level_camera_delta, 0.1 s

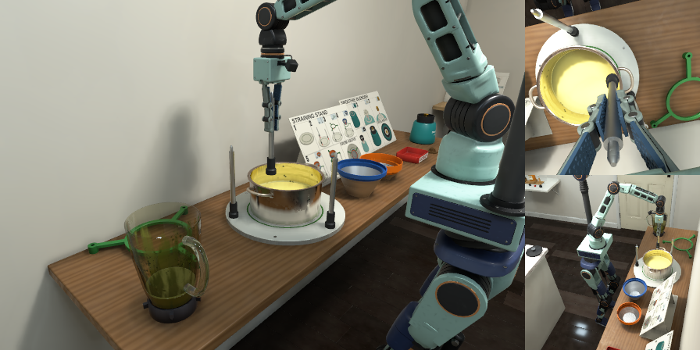R 26 246 1000, 0 100 -1, -62 -1 -78, 14. Base. Camera 564, 0 37 93, 100 0 0

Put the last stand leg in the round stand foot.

R515499551501449501487 B500500500
